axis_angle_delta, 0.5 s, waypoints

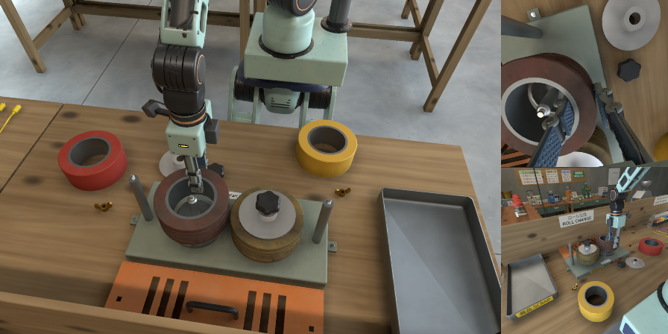R 462 -144 121, -1 0 -100, -100 0 1, 31. Base. Camera 909 30 729, -63 -9 -77, -15 99 1

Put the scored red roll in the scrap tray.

position: 0.2 1.1 11.0; rotation: -0.32 -0.81 0.49 1.1; gripper: 2.0
base: 0.0 0.0 0.0
